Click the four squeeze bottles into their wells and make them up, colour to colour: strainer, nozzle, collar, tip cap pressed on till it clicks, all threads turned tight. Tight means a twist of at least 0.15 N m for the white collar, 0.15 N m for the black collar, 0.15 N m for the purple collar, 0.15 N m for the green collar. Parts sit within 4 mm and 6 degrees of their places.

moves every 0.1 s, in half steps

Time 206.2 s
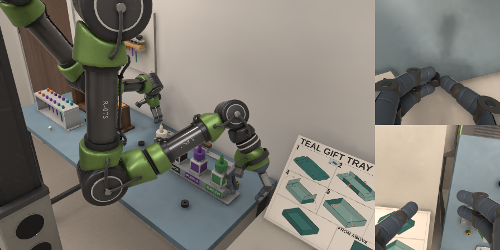C530 R546648415500600500414500550052t500465646i512533646m488534646e455615389 L470689588516599507460500592005t500511645i512489646m488490646e416603506

L535422394500526500500t500498499
L540426379500532500500
L544432372500538500500
L546436368500540500500
L546438368499542499500
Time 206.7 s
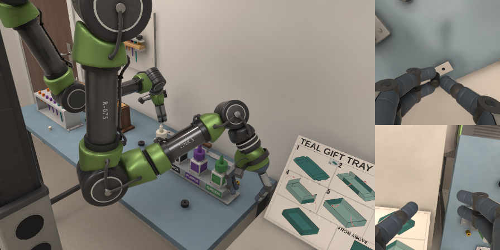C530 R546648415500600500414500550052t500465646i512533646m488534646e455615389 L478675565517599504480499598004t500511645i512489645m488490646e408612489

L544438370499542499500
L544436370499544499500
L544436370499544499500
L544436370499542499500
L544438370499542501500
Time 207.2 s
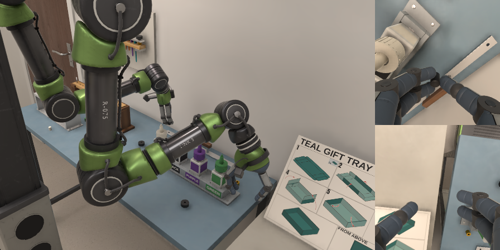C530 R546648415500600500414500550052t500465646i512533646m488534646e455615389 L487663540517598499509500600004t500511645i512489645m488490646e402614478

L544438370499540501500
L543438371499536501500
L543440374499532499500
L540448382499526499500
L530470406499520499500
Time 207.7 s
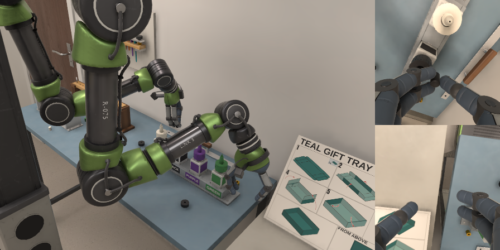C530 R546649415500600500414500550052t500465646i512533646m488534646e455615389 L497650513516599495534500594004t500511645i512489645m488490646e401615474

L519492435
L510504465
hold
L500502494
hold
hold
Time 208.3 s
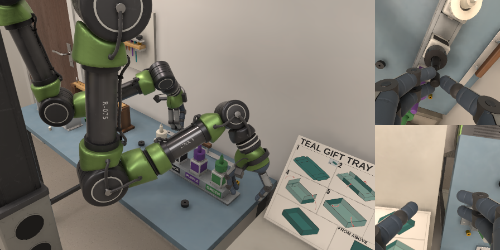C530 R546648415500600500414500550052t500465646i512533646m488534646e455615389 L499650506516598494537500593004t500511645i512489645m488490646e402615473

hold
L496502499500500497500
L496506499500500494500
L494514500
L496520499
L496522499
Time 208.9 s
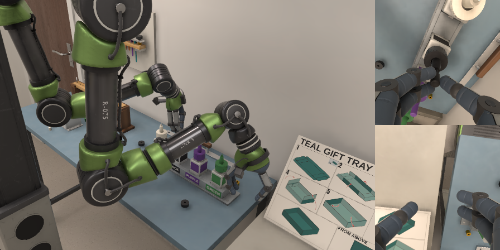C530 R546648415500600500414500550052t500465646i512533646m488534646e455615389 L498652506518598493537499593004t500511645i512489645m488490646e400615473

L497518500
L499512499
hold
hold
hold
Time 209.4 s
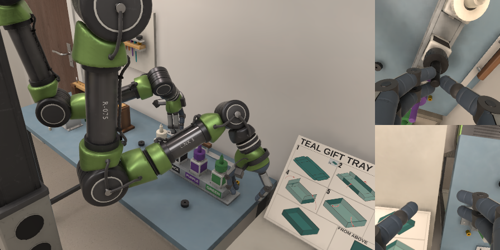C530 R546649415500600500414500550052t500465646i512533646m488534646e455615389 L499655506518598493537499593004t500511645i512489645m488490646e399615472

hold
L497500500t500499500m500502500
Lt500499500m500500501
L497502500t500502500i500498500m500498500
Lt500503500i500497500m500497500
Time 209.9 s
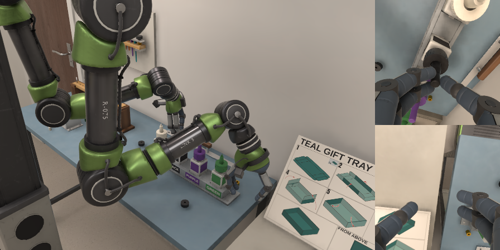C530 R546648415500600500414500550052t500465646i512533646m488534646e455615389 L499655506518598493537499593006t500512645i512489645m488489647e399615472

Lt500505500i500495500m500496499
L499500499501502501500t500508500i500491501m500490500
L500502497504508510500t500516500i500483501m500483500
L501508496507514518500t500523500i500476501m500476500
L501520496510524524500t500523500i500478500m500477500
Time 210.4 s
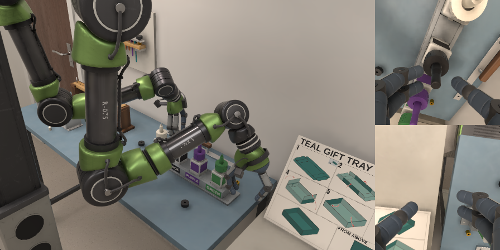C530 R546648415500600500414500550052t500465646i512533646m488534646e455615389 L499656506513599495541499591044t500531645i512470647m488470647e401615473

L501536496510528524500t500516500
L501558496511528520500i500492500
L499576496509522514500
L497584497506516508500
L497582497
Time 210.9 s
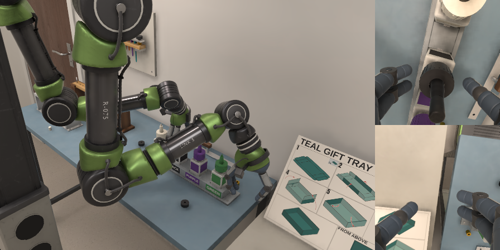C530 R546649415500600500414500550052t500465646i512533646m488534646e455615389 L499669505500600500555500583067t500543645i512459647m488458646e404614473

L496566499
L497550500
L497534500
L496524499
L496518499
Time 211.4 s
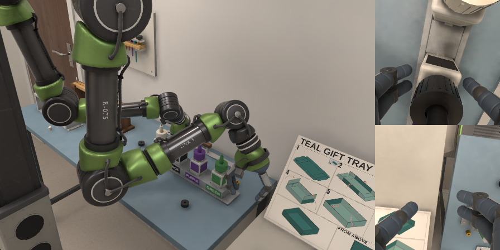C530 R546649415500600500414500550052t500465646i512533646m488534646e455615389 L499677505500600500556500583067t500543645i512458647m488458646e404614473

L494516497
L491520497
L491526497
L490530499
L489532497
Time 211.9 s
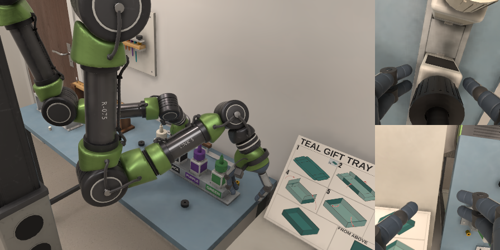C530 R546648415500600500414500550052t500465646i512533646m488534646e455615389 L499678505501600500556499583067t500543645i512458647m488458646e405614473

hold
L489530497
L490520499
L493508499
L494492500
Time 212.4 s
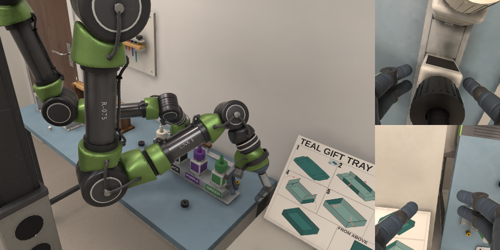C530 R546649415500600500414500550052t500465646i512533646m488534646e455615389 L499678505501600500556500583067t500543645i512458647m488458646e405614473

L497476500
L497464500
L499458499
L497466497
hold
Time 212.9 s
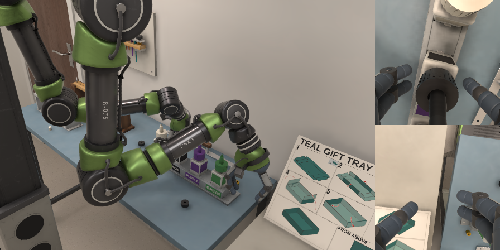C530 R546648415500600500414500550052t500465646i512533646m488534646e455615389 L499672505500600500556500583067t500543645i512458647m488458646e404614473

hold
hold
L499498501
hold
L497482500t500491500i500508500m500508500
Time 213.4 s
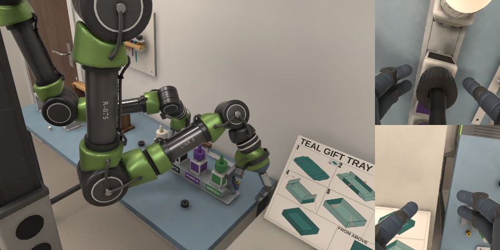C530 R546648415500600500414500550052t500465646i512533646m488534646e455615389 L499671505500600500556500583067t500543645i512459647m488458646e404614473

L497454500t500488500i500512500m500512500
L493424501500498500500t500488500i500512500m500512500
L487402504500494500500t500488500i500512500m500512500
L468400513500490500500t500488500i500512500m500512500
L444414523500486500500t500498500i500502500m500502500
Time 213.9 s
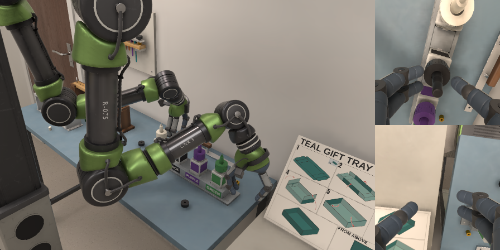C530 R546649415500600500414500550052t500465646i512533646m488534646e455615389 L496656506500600500553500585032t500525645i512476647m488475647e404614473

L414438536500482500500t500497499i500503499m500503499
L389462548500478500500t500499500i500501500m500501500
L372482556500474500500t500495499i500504499m500504499
L363498559499470501500m500503500
L363510559500466503500t500498500i500503500
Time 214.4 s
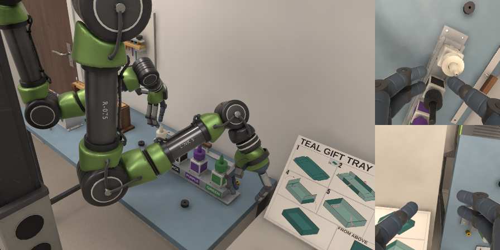C530 R546648415500600500414500550052t500465646i512533646m488534646e455615389 L474650516501600500539500592026t500521644i512478646m488478646e391616471

L363520559500464503500i500501500
L365524558501464501500t500499500i500501500m500501500
L363526559501462501500t500501500m500500501
L365526558501462501500t500498500i500502500m500501500
L365526558501460501500t500501500i500500501m500500501
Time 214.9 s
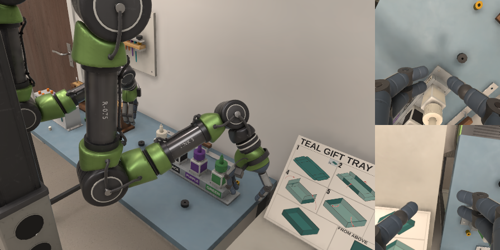C530 R546648415500600500414500550052t500465646i512533646m488534646e455615389 L448655528500600499514500599024t500521645i512480646m488479647e377616463

L365526558501458501500t500498500i500501500m500502499
L365526558501458501500t500501501i500499500m500501500
L365526558501456501500t500498500i500502499m500502499
L365528558501456501500m500502500
L363528559501456501500t500499500i500501500m500501500
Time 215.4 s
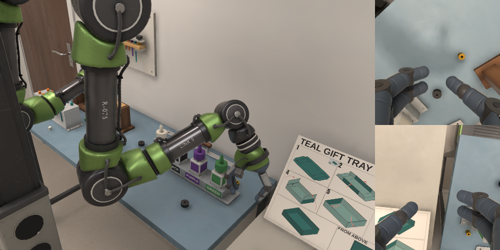C530 R546648415500600500414500550052t500465646i512533646m488534646e455615389 L421660540500600499485501599022t500520645i512481646m488481646e374614454

L363528559501458501500t500501501i500500501
L363526559501458501500
L363526559501458501500t500501500
L363526559501458501500
L363528559501458501500
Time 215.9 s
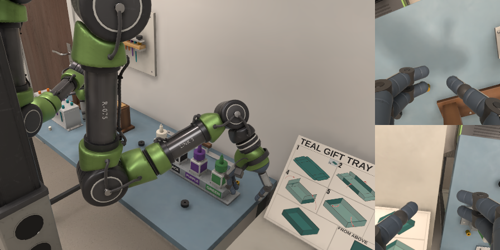C530 R546648415500600500414500550052t500465646i512533646m488534646e455615389 L395666551501600500457501590023t500521645i512480647m488481646e381615452

L365526560501460501500
L365526560501462501500
L365526560501464501500
L365528560500466503500
L365532560500468503500
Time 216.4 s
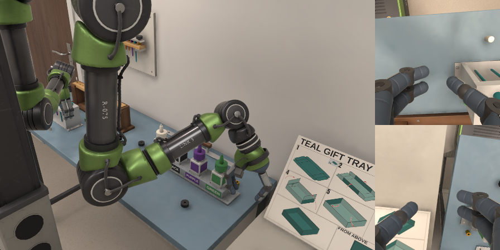C530 R546648415500600500414500550052t500465646i512533646m488534646e455615389 L371671562501600500438501578023t500521645i512480647m488481646e386616462

L366538559500468503500
L372550556501472501500
L384564552501474501500
L407572540501480501500
L439572527501486501500
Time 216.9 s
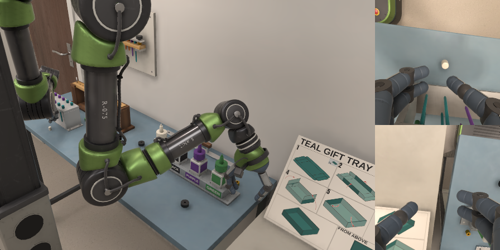C530 R546648415500600500414500550052t500465646i512533646m488534646e455615389 L346683573501600500423501564023t500521645i512481647m488481646e383616479

L468558513501492501500
L487536504
hold
hold
hold
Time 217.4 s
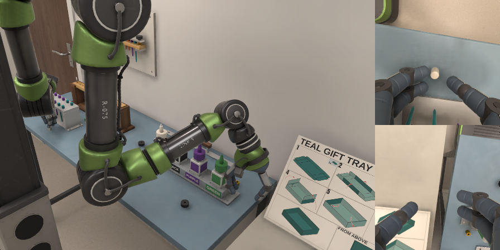C530 R546648415500600500414500550052t500465646i512533646m488534646e455615389 L343689574500600500422500562023t500521645i512481647m488481646e381615483

hold
hold
hold
L501498499
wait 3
L500512497t500496500i500505499m500503500
L500524494i500506499m500504500
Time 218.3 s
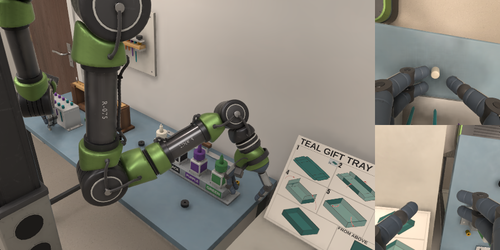C530 R546648415500600500414500550052t500465646i512533646m488534646e455615389 L343690575500600500422500562020t500519645i512482647m488482646e381615483

L500530494t500496500i500505500
L499528496t500496500i500504500m500504500
Lt500496500i500504500m500504500
Lt500496500i500504500m500504500
L500502497t500499500i500501500m500499500
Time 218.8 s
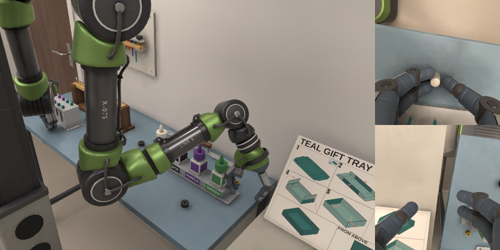C530 R546648415500600500414500550052t500465646i512533646m488534646e455615389 L343694574500600500422500562008t500514645i512489646m488487646e381615484

Lt500497499i500502499m500502499
Lt500498500i500501500m500502500
L500494497t500498500i500502500m500502500
L504472496t500498500
L513446493500502500500t500498499i500502499m500502499
L534422486500506500500i500502499
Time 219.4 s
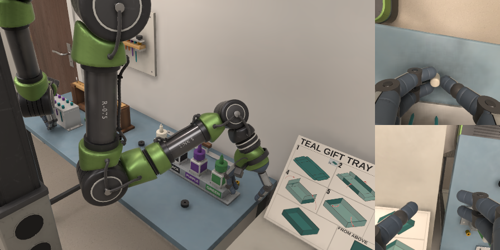C530 R546648415500600500414500550052t500465646i512533646m488534646e455615389 L344693574500600500422500562005t500511645i512490646m488488646e382615482

L556410477500510500500t500498499
L585412465500516500500m500501500
L604420460500518500500
L620434452500520500500
L625444450499520499500m500502500
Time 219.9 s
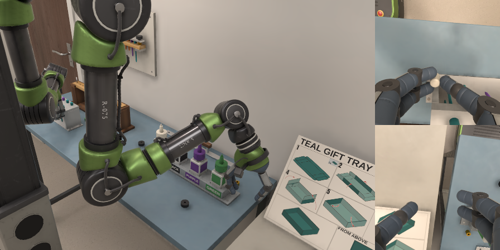C530 R546648415500600500414500550052t500465646i512533646m488534646e455615389 L360675568499600501428499569004t500511645i512490646m488489646e385616470

L630454448499522499500
L633460448499524499500
L634466447499526499500i500501500
L635468445499526499500
L637470447500526497500
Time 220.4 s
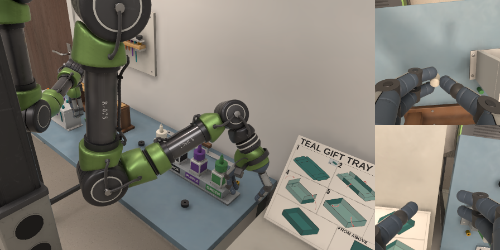C530 R546648415500600500414500550052t500465646i512533646m488534646e455615389 L386667558499600500440500580004t500511645i512491646m488489646e384616459

L637470447500528497500
L635470448500528497500
L635470448499528499500
L635470448499528499500m500502499
L637470447499528499500
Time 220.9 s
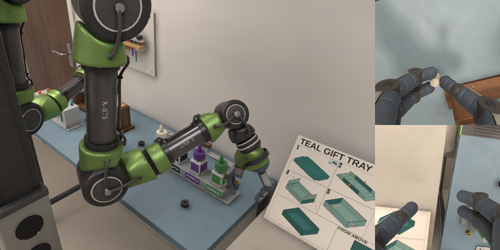C530 R546648415500600500414500550052t500465646i512533646m488534646e455615389 L410662549499600500454499589004t500511645i512491646m488489646e379615457

L637470447499528499500
L638470448500526497500
L638470448500526497500
L638470448500524497500
L638470448499524499500
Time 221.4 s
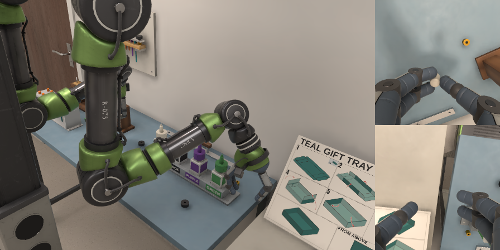C530 R546648415500600500414500550052t500465646i512533646m488534646e455615389 L440655538500600501473499596003t500511645i512491646m488490646e381616465

L638470448499522499500t500499500
L637470447499522499500
L635468448499520499500
L630470448499518499500
L620476452499514499500
